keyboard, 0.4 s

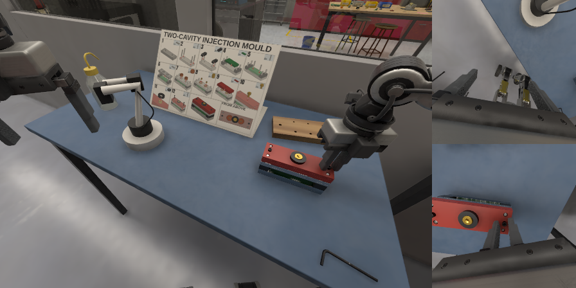R 276 326 250, 0 100 0, 100 0 -6, 19. L -270 182 212, 0 100 0, 97 0 26, 110. Base. Camera 1252, 0 71 70, 100 0 0

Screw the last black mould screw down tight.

R> x19
